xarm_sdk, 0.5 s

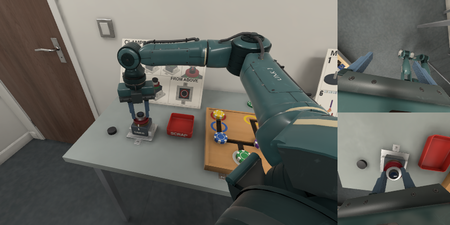R 495 -227 942, 0 0 -100, -45 -89 0, 38. L 356 374 1073, 0 0 -100, 0 -100 0, 110. Base. Head -37 38. Camera 98 -53 1281, 62 -48 -62, -61 -79 0
right.set_servo_cartesian([494.9, -226.6, 941.8, 179.8, 0.0, -27.0])
right.set_gripper_position(297)
left.set_servo_cartesian([355.7, 373.9, 1072.7, -180.0, 0.0, 0.1])
left.set_gripper_position(850)
base.move(0.0, 0.0, 0.0)
head.move(-37.5, 38.1)

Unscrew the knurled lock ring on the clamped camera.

right.set_servo_cartesian([494.9, -226.6, 942.9, 179.8, 0.0, 31.9])
right.set_gripper_position(207)
left.set_servo_cartesian([355.6, 374.0, 1072.5, -180.0, 0.0, 0.1])
base.move(0.1, 0.0, 0.0)
head.move(-37.3, 38.1)
